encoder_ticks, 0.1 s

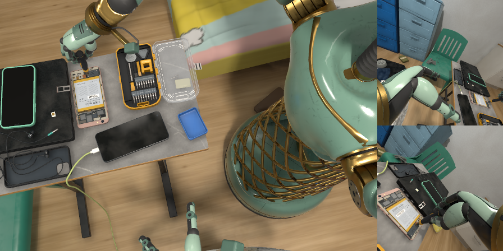R joints 137 23 12 87 -75 -14 47, 540 -235 112, 15 -7 -99, 99 5 15, 4, tips 14 30 104, 21 48 105, 6 46 104. L joints 170 22 -14 119 -109 30 150, 425 167 212, 19 -87 -45, -88 -35 32, 81, tips 13 10 103, 18 -89 104, 3 -89 105. Torso joints 419. Camera 398 200 853, -7 -29 -95, -97 22 0
3605,2306,2185,3034,1200,1889,2580,4,14,30,104,21,48,105,6,46,104,3981,2295,1887,3407,804,2393,3755,81,13,10,103,18,-89,104,3,-89,105,419

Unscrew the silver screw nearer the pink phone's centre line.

3510,2499,2417,2971,1286,1780,2153,0,16,47,98,17,39,101,5,38,100,3978,2294,1888,3405,803,2393,3757,81,13,10,103,18,-89,104,3,-89,105,419
